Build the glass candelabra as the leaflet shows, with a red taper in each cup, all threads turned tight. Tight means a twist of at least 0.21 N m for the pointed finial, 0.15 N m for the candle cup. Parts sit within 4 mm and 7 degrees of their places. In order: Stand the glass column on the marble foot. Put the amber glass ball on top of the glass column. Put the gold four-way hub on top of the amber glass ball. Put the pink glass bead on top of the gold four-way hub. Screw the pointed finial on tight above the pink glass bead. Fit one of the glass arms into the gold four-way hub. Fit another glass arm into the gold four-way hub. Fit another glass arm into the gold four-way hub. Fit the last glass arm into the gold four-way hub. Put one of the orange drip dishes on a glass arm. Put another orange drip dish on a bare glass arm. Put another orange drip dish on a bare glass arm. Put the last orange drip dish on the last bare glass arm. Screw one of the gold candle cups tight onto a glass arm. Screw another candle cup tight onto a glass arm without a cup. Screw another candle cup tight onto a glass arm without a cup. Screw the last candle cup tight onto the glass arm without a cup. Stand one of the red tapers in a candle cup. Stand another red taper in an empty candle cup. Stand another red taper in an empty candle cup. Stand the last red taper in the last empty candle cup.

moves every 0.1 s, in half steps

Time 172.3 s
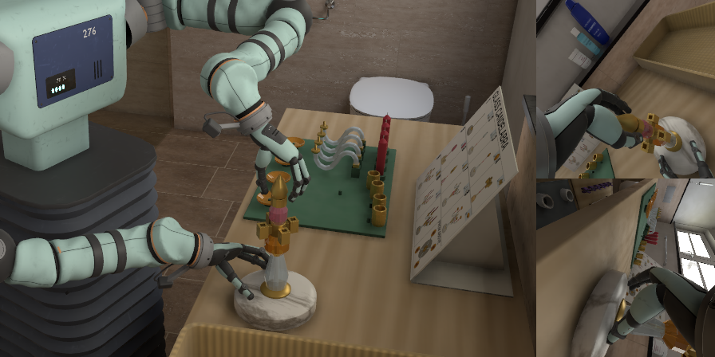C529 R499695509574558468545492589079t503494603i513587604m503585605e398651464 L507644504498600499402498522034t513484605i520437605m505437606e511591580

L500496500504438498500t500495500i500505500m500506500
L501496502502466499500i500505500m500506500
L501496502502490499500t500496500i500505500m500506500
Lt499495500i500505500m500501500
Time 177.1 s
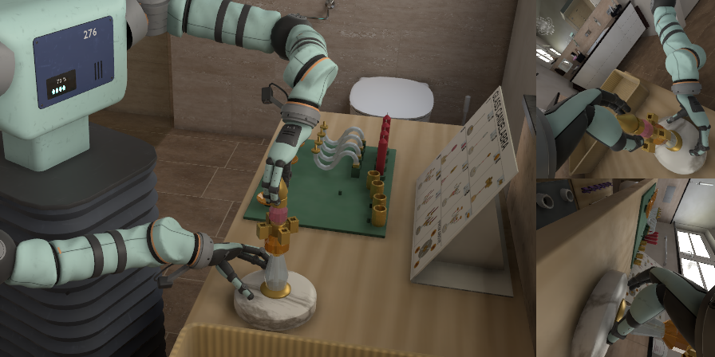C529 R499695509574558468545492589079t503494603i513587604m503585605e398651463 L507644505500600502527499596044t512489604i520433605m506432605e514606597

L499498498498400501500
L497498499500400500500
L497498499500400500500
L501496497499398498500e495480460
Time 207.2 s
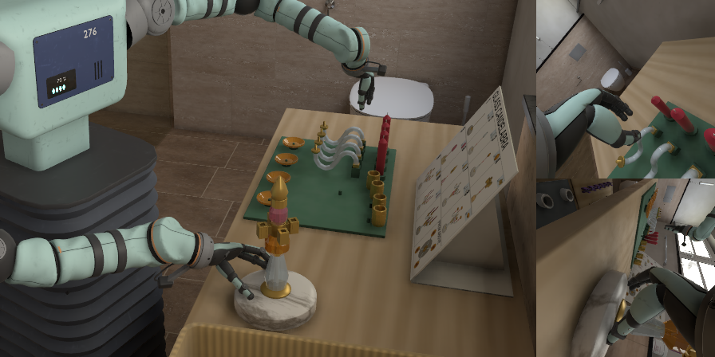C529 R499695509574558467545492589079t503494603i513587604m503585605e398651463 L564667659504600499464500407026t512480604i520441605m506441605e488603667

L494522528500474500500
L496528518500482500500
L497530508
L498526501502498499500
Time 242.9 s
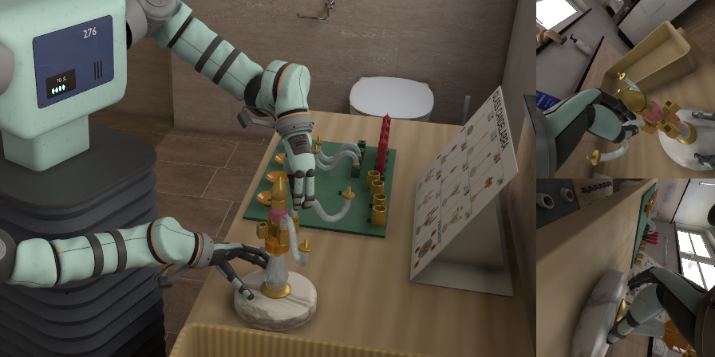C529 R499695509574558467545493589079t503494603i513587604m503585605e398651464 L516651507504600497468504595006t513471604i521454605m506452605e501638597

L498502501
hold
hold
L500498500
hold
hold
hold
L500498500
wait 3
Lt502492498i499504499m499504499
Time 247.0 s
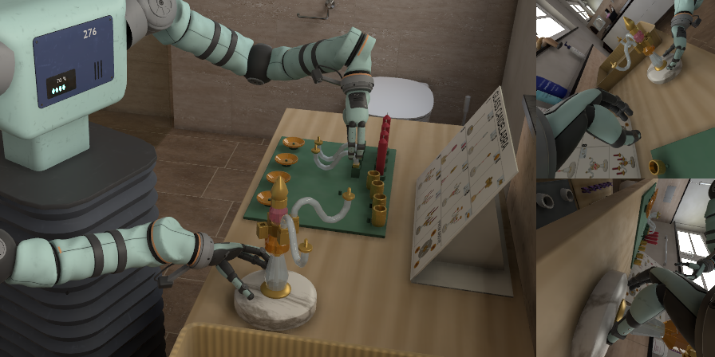C529 R499695509574558467545493589079t503494603i513587604m503585605e398651463 L547654567503600498494503600026t513480604i520441605m506442605e497635639

L532508598502510499500
L529510600503510501500
L526512599503510501500e488488529
L522514599503510501500e488492524
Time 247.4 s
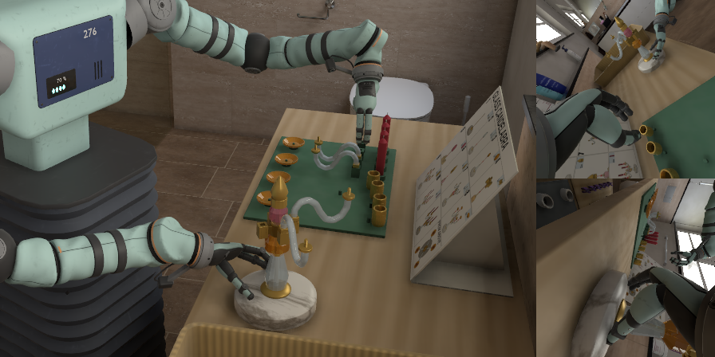C529 R499695509574558467545493589079t503494603i513587604m503585605e398651463 L553657590503600498502502600026t513480604i520441605m506442605e494632647

L517518599503512501500
L513522599504512498500
L510526598504510498500
L505528598503512501500
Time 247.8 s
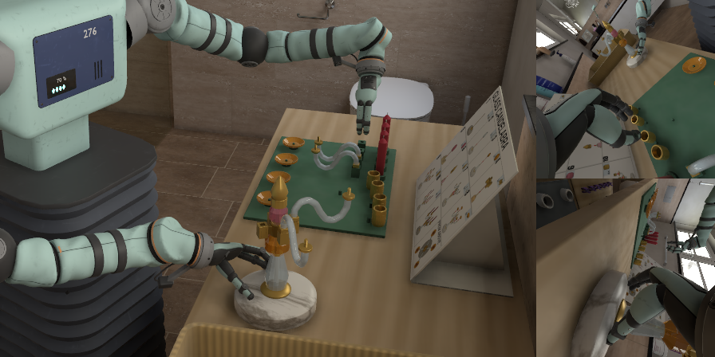C529 R499695509574558467545493589079t503494603i513587604m503585605e398651463 L557662612504600498511502599026t513480604i520441605m506442605e492630653

L504528599503512501500
L504530595504510500500
L503530586504510500500
L502532566504508500500
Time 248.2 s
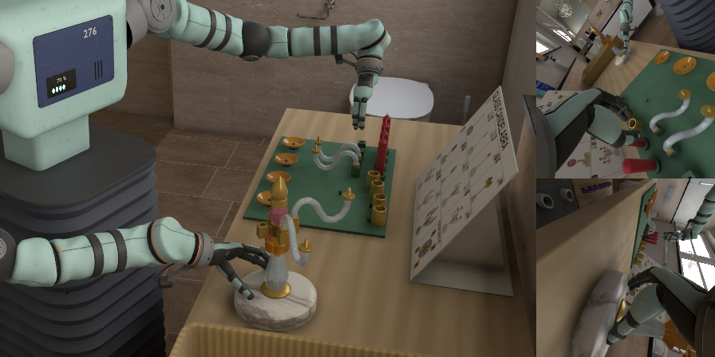C529 R499695509574558467545493589079t503494603i513587604m503585605e398651463 L558669633503600498519501598026t513480604i520441605m506442605e492627654

L500536543
L498534519503502501500
L499526503
L499512498
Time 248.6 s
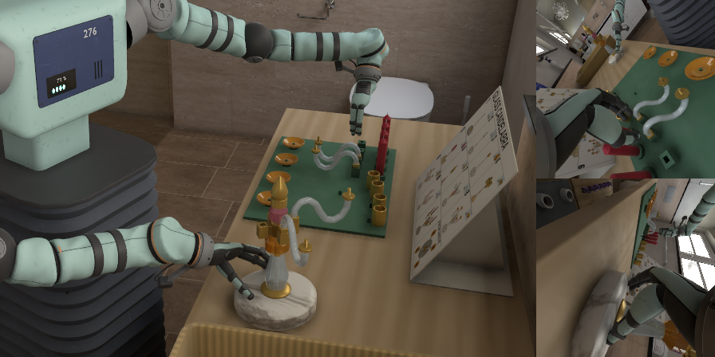C529 R499695509574558467545493589079t503494603i513587604m503585605e398651463 L558676639503600498521501598026t513480604i520441605m506442605e494627651

L499502498
hold
hold
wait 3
L498496496
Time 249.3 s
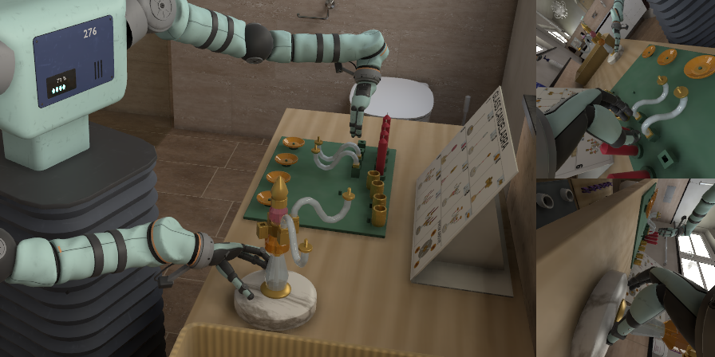C529 R499695509574558467545493589079t503494603i513587604m503585605e398651463 L558677639503600499521500598026t513480604i520441605m506442605e494627651

hold
hold
L497498499
hold
hold
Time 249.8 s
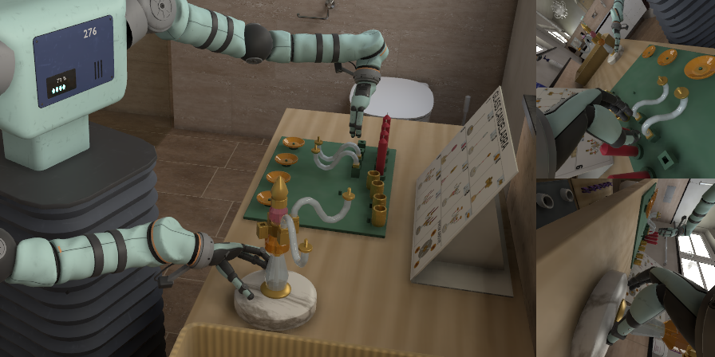C529 R499695509574558467545493589079t503494603i513587604m503585605e398651463 L558677639503600499521500598026t513480604i520441605m506442605e494628651

hold
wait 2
L499510498
L499522498501500497500
L498532496
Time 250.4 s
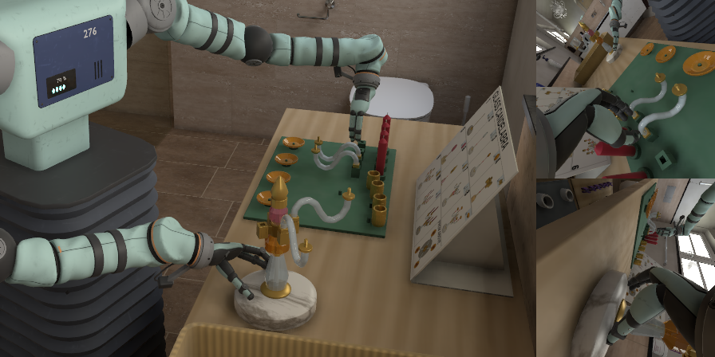C529 R499695509574558467545493589079t503494603i513587604m503585605e398651463 L558680639504600499521500598026t513480604i520441605m506442605e494629651

L497536499
L499530498
L499520498
L499510498
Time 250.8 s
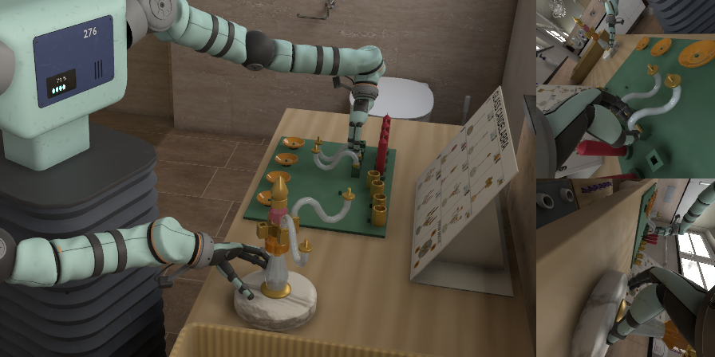C529 R499695509574558467545493589079t503494603i513587604m503585605e398651463 L558687639504600499521500598026t513480604i520441605m506442605e495630648

hold
hold
Lt500498500i500503500m500503500
Lt500496500i500506500m500505500
Lt500496500m500505500
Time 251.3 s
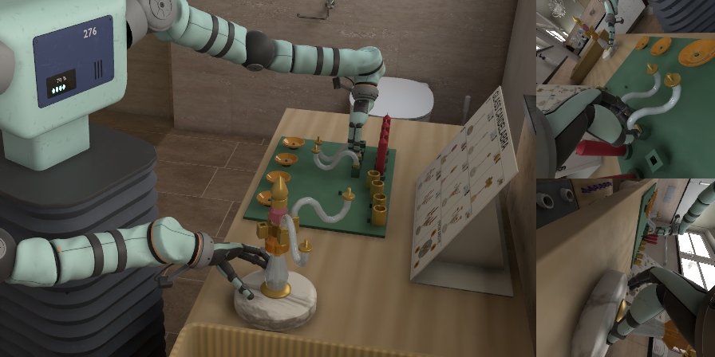C529 R499695509574558467545493589079t503494603i513587604m503585605e398651463 L558687639504600499521500598020t513478604i520445606m506445605e495631647

Lt500496500i500506500m500505500
Lt500497500i500506500m500505500
Lt500497500i500506500m500505500
Lt500497500i500506500m500505500
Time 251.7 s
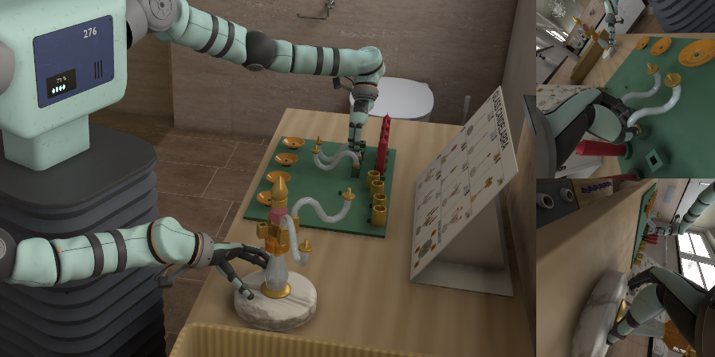C529 R499695509574558467545493589079t503494603i513587604m503585605e398651463 L558687639504600499521500598010t513474604i520452606m506451605e495631648

Lt500496500i500507500m500505500
Lt500496500i500502499m500501499
Lt500497499i499503498m499502499
Lt501492497i498505497m499504497
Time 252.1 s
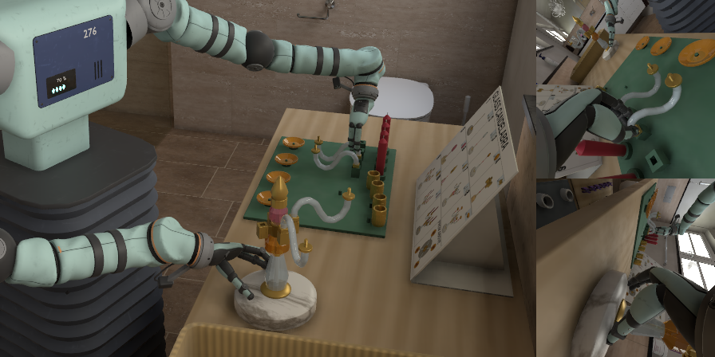C529 R499695509574558467545493589079t503494603i513587604m503585605e398651463 L558687639504600499521500598007t513473604i520454605m505452605e495631648

Lt501488496i498507497m499506497
hold
hold
L497490499i498507498
L497484499
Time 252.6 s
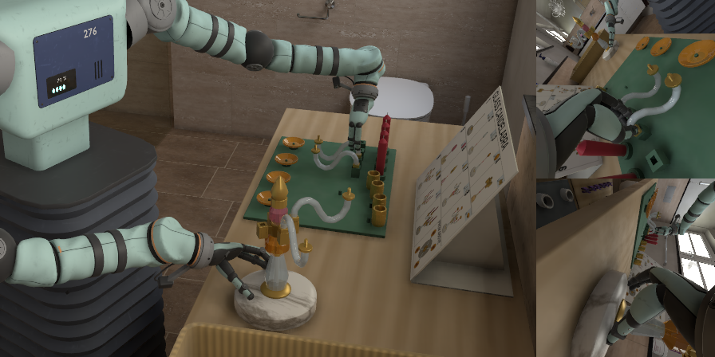C529 R499695509574558467545493589079t503494603i513587604m503585605e398651463 L558686639504600500521500598006t513472604i520454606m505453605e494631648

L499482498
L499482498
L499482498
L500482500
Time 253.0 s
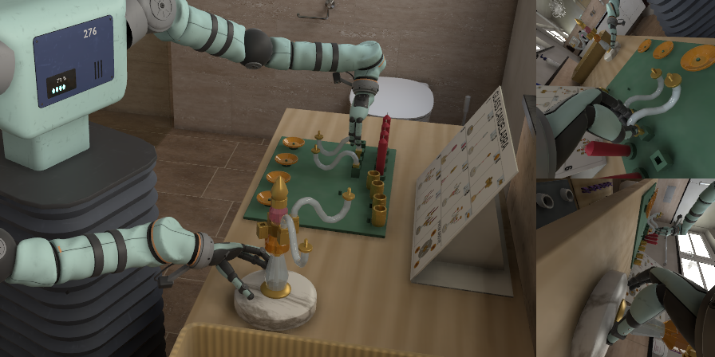C529 R499695509574558467545493589079t503494603i513587604m503585605e398651463 L558683639504600500521500598006t513472604i520454606m505453605e494630649

L500482500
L499480498
L497478499
L497472499
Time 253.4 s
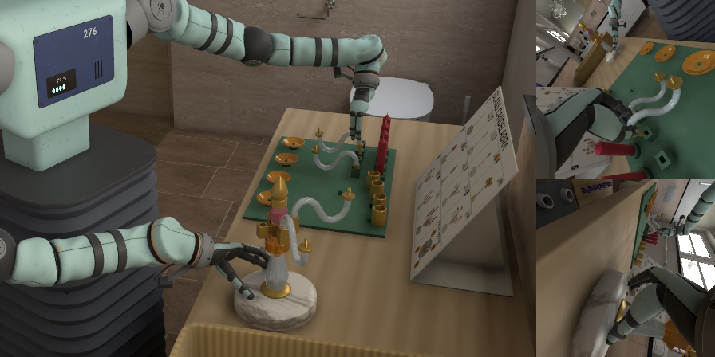C529 R499695509574558467545493589079t503494603i513587604m503585605e398651463 L558679639504600499521500598006t513472604i520454606m505453604e493629651

L499456498
L499440498
L497424499
L497408499
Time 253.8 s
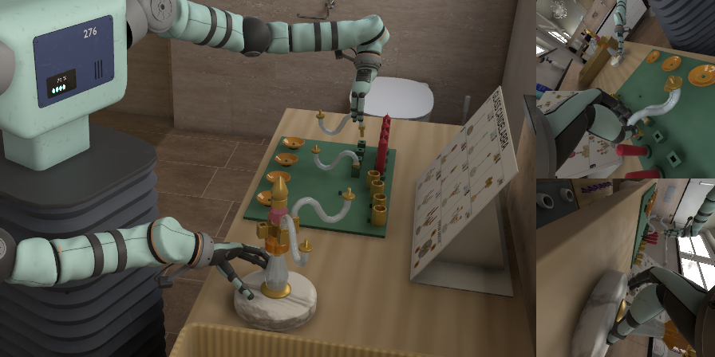C529 R499695509574558467545493589079t503494603i513587604m503585605e398651463 L558665639505600500521499598006t513472604i520454606m505453604e492625655

L499398498
L499394498m500504499
L497392495
L497390490
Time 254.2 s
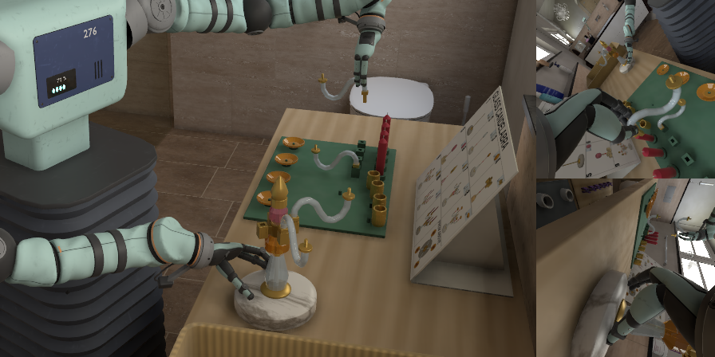C529 R499695509574558467545493589079t503494603i513587604m503585605e398651463 L558642638505600500521499598006t512472604i520454606m505453605e493613660

L499392480499498503500
L497398468
L496404453498496501500
L497410441498494501500e513466486
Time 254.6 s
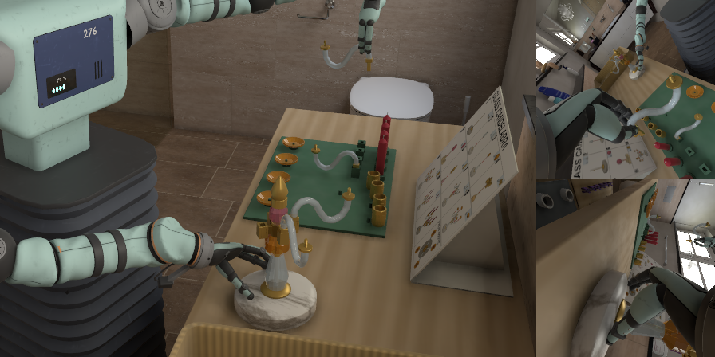C529 R499695509574558467545493589079t503494603i513587604m503585605e398651463 L557620630504600500519500598006t512472604i520454606m505453605e495600660

L495418428501492502500
L495428420501492502500
L495440411499492503500
L494446404498490501500
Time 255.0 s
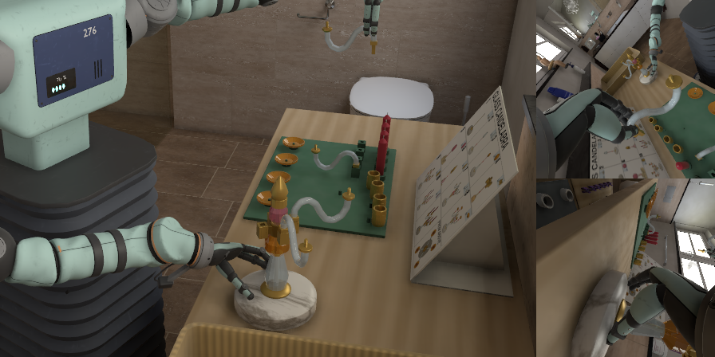C529 R499695509574558467545493589079t503494603i513587604m503585605e398651464 L556606612502600501512499599006t512472604i520454606m505453605e499594655

L489454400498490501500
L485458400498490501500
L482464399498490501500
L478470396498490501500
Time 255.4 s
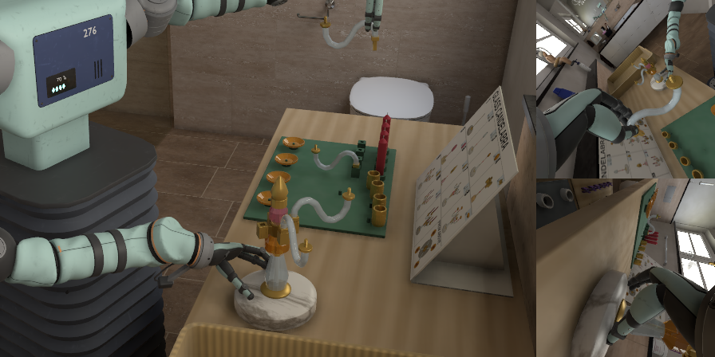C529 R499695509574558467545493589079t503494603i513587604m503585605e398651464 L553597591501600501505499600006t512472604i520454606m505453605e505592647

L474476396499490503500e527502452
L470480397501490502500e525504451
L465488397498490501500e523506452
L461492397498490501500
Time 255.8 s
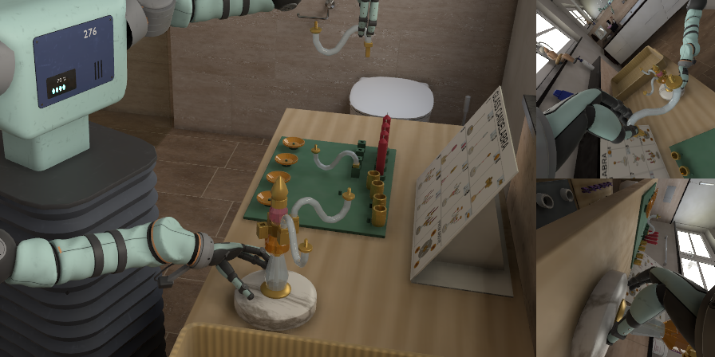C529 R499695509574558467545493589079t503494603i513587604m503585605e398651464 L546594568500600502497498600006t512472604i520454606m505453605e510592637

L457496398498492501500
L453502400498492501500t500489496
L452508401498490501500
L450512402498490501500
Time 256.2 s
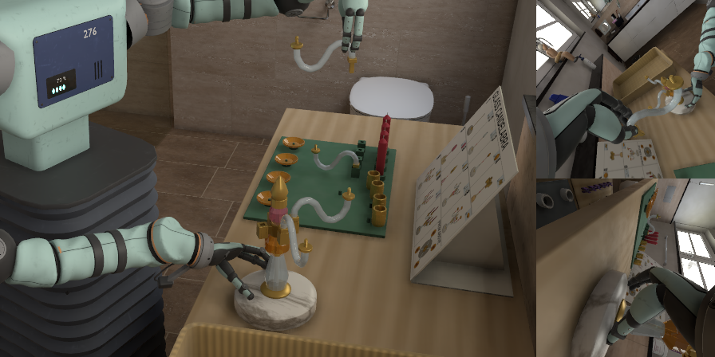C529 R499695509574558467545493589079t503494603i513587604m503585605e398651464 L536595547499600503490497599006t512472604i520454606m505453605e514591626

L445520407499492503500e512516440
L443526410499492503500
L441532416498490501500
L438536419498490501500
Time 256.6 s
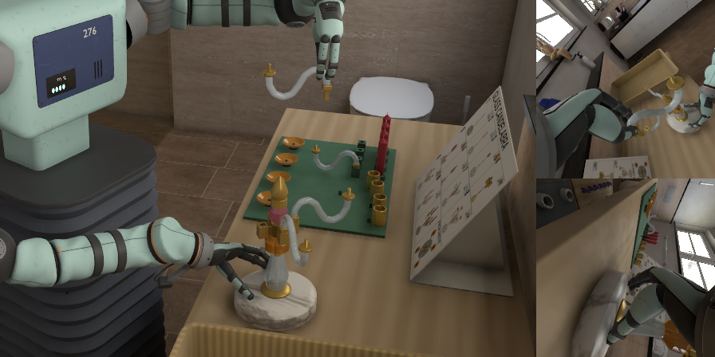C529 R499695509574558467545493589079t503494603i513587604m503585605e398651464 L523601528497600503482497598006t512472604i520454606m505453605e516594614

L438542422499490503500
L435546425499490503500e499528442
L435548430498492501500
L436552432498492501500
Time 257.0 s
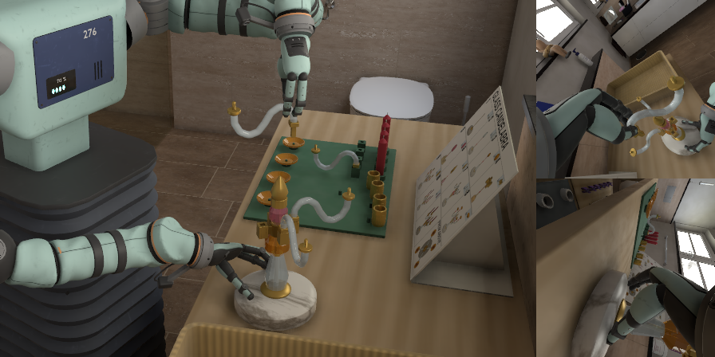C529 R499695509574558467545493589079t503494603i513587604m503585605e398651464 L509612512496600503475496597006t512472604i520454606m505453605e515598601

L440558436499490503500
L447566444499492503500
L463578463498496501500
L481588481498498501500
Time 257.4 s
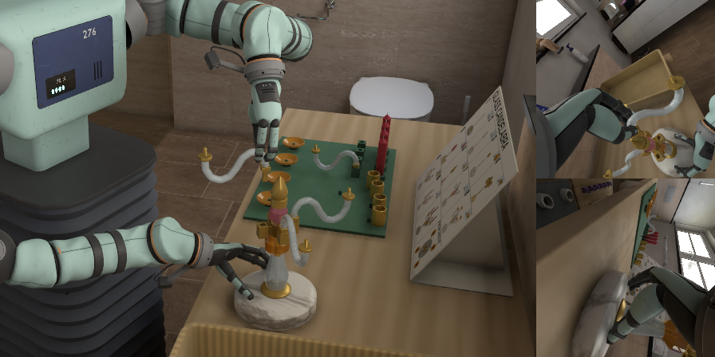C529 R499695509574558467545493589079t503495603i513588604m503585605e398651464 L499628502495600502470496595006t512472604i520454606m505453605e513606591

L492582493e485566501
L497566499
L500548500
L500532500
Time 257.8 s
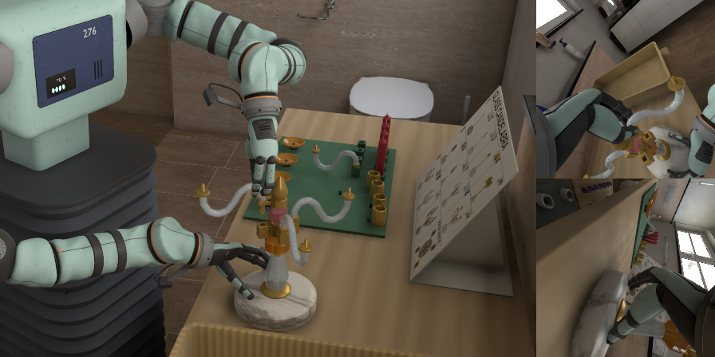C529 R499695509574558467545493589079t503494603i513587604m503585605e398651464 L498642501494600502470496595006t512472604i520454606m505453605e510617592

L500514500
hold
hold
hold
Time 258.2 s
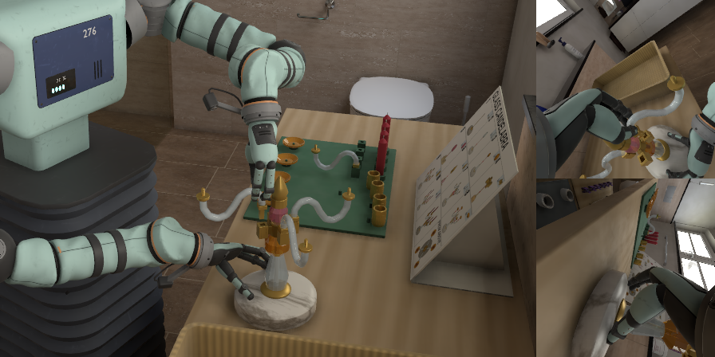C529 R499695509574558467545493589079t503494603i513587604m503585605e398651464 L498643501494600502470496595006t512472604i520454606m505453605e510618592

hold
L501498502
L502498504t502489497i499508497
hold
hold
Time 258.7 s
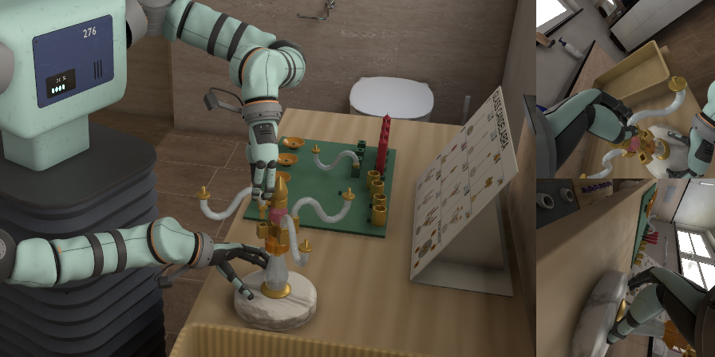C529 R499695509574558467545493589079t503494603i513587604m503585605e398651464 L499643502494600502470497595006t512472604i521455606m505453605e510618593

hold
hold
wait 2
L500500500499494498500
L499504498498486496500
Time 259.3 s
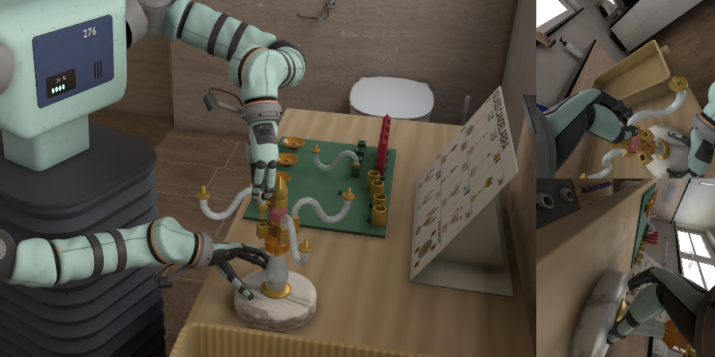C529 R499695509574558467545493589079t503494603i513587604m503585605e398651464 L499643501495600502469497595006t512472604i521455606m505453605e510618592

L499506498496484497500
L500506500496490497500
L499506503
L498506501
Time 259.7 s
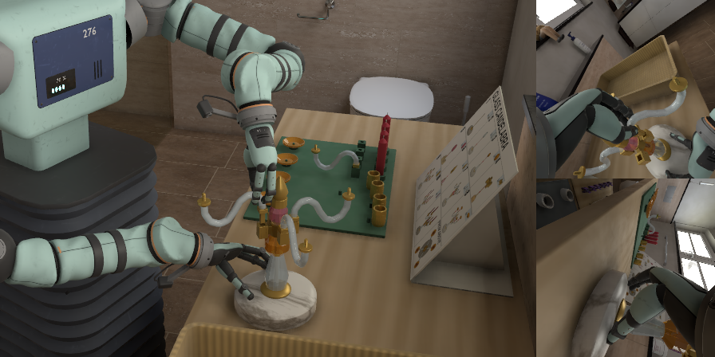C529 R499695509574558467545493589079t503494603i513587604m503585605e398651464 L499645501497600499461500592006t512472604i521455606m505453605e510620593

L500506500
L500504500
L500504500
L501504502
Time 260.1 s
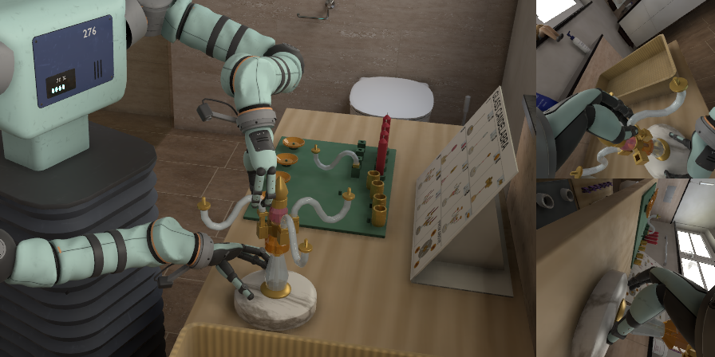C529 R499695509574558467545493589079t503494603i513587604m503585605e398651464 L498647501497600499461499592006t512472604i521455606m505453605e509621593

L501506502
L500506500
L500508500t503488496
L500508500
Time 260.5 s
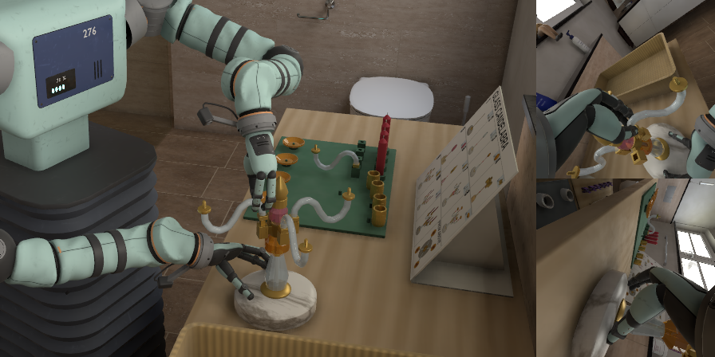C529 R499695509574558467545493589079t503494603i513587604m503585605e398651464 L499649501497600499461500592006t512472604i521455606m505453605e509622593

L500508500
L500508500
L500508500i497508496
L500508500
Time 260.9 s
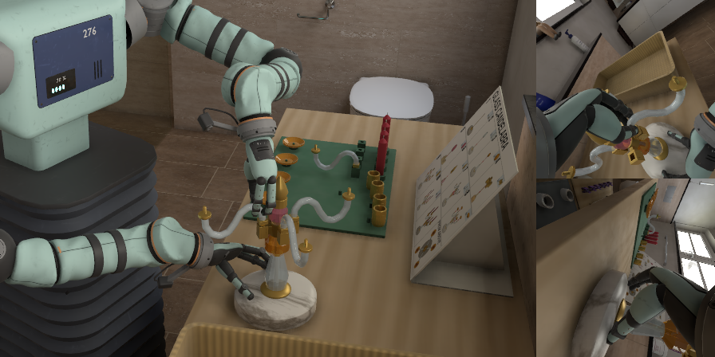C529 R499695509574558467545493589079t503494603i513587604m503585605e398651464 L499651501497600499461499592005t512472604i521455606m505453605e508623594

L498506501
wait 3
L500498500
hold
hold
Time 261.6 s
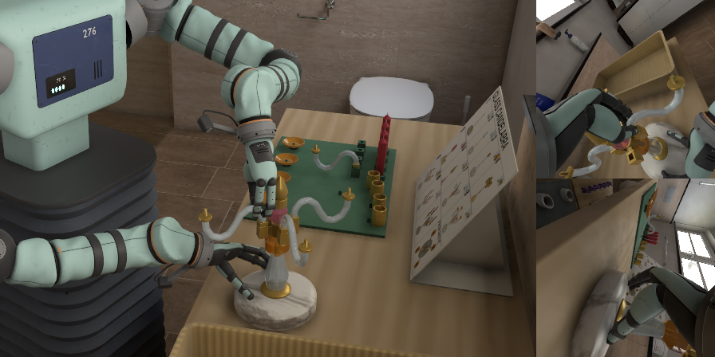C529 R499695509574558467545493589079t503494603i513587604m503585605e398651464 L499652501497600499461500592005t512472604i520455605m505453605e508624594

hold
Lt501493498i499505498m500503499
Lt500499500i500501500m500501500
Lt500501500i500499500m500499500
Lt500501500i500499500m500498500
Lt500502500i500498500m500498500
